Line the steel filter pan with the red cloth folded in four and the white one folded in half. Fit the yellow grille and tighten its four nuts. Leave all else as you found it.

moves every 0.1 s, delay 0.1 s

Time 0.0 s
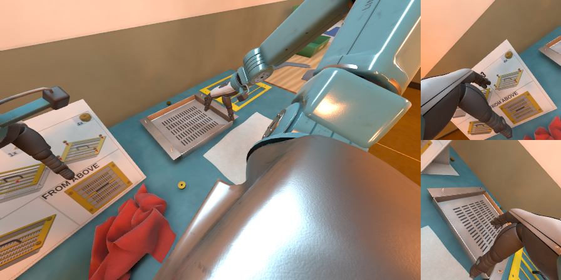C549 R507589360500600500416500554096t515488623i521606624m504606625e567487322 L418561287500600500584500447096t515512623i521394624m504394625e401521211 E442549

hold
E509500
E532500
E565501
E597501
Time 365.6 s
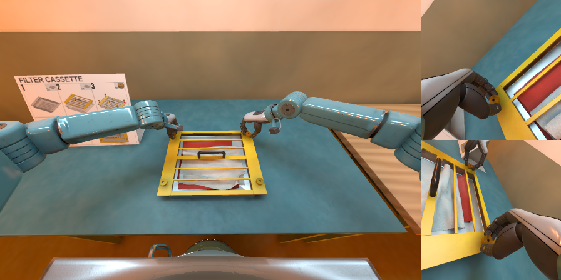C550 R541615354500600499433501574017t515529624i524561625m506561625e605550286 L457615354499600500493500400017t516470624i524438625m507437625e395555289 E500550

R501500500500538500500 L501500500500538500500e492486497
R501500501501538500500 L500500500500537499500
R501500501501537500500 L500500500500536500500
R501500500500537500500 L500500500500536500500
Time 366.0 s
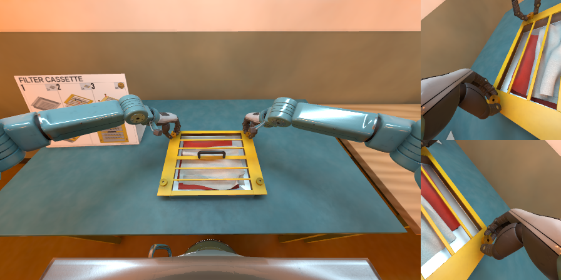C550 R541615354500600500481500598017t515529624i524561625m506561625e604553287 L457615354500600500442499419017t516470624i524438625m507437625e391550287 E500550

R501500500500538500500 L500500500500537500500
R501500500500538500500 L501500500500539500500
R501500500500542500500e468507515 L501500499500543500500t500481494
R501500500499547500500 L501500499500548500500
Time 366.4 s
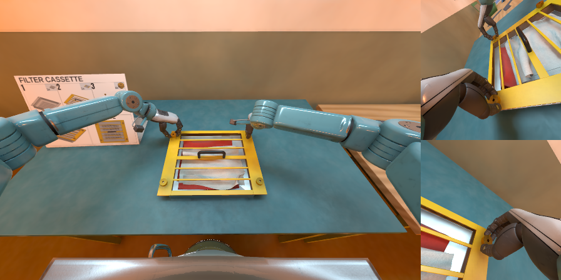C550 R541615354500600500536500593017t515529624i524561625m506561625e595557292 L457615354499600500408499460017t516470624i524438625m507438625e395553289 E500550

R501500500499537500500 L501500499500538500500
R501500499500518499500 L501500499500518500500
L501500499500505500500
Rt500513496i499495498m500493497
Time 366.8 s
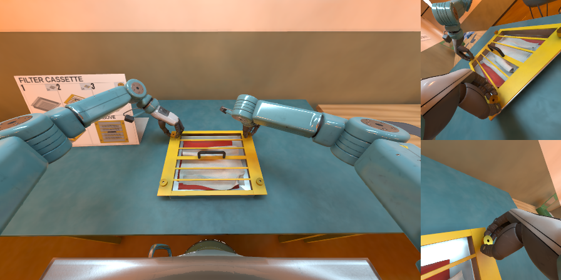C550 R541615354500600500576500565017t515528624i523560625m506561625e583560296 L457615353500600500400500509017t516470624i524438625m507437625e406556295 E500550

Rt500515496i499494498m500492497
Rt500516496i499493498 Lt500482494i499509497m499508497
R501500500500498500500t500508498i500497499m500496498 L501500499500499501500t500491498i500504499m500504499
R501500500500496500500t501500500i499500500m499500500 L501500499500497501500t501500500i500499500m501500500
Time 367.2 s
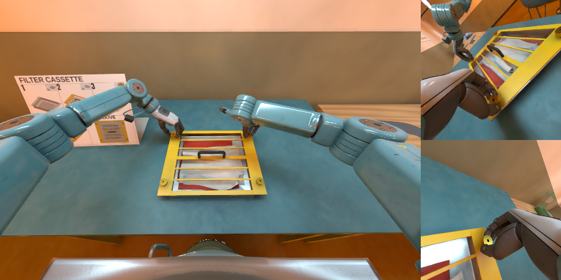C550 R541615354500600500577500564018t515528624i524561625m506561625e582560296 L457615354500600500400500510017t515470624i524439625m507438625e407556295 E500550

R501500500500495500500t500499500i500501500m500501500 L500500500500496500500t501501500m500499500
R500500500500495500500t500499500i500502500m500502500 L500500500500495500500t501501500i499498500m500498500
R500500500500483500500t500499500i500502500m500503500 L500500500500483500500t500501500i500498500m500498500
R500500500500465500500t500497500i500503500m500504500e530491490 L500501500500465501500t500502500i500496500m500496500
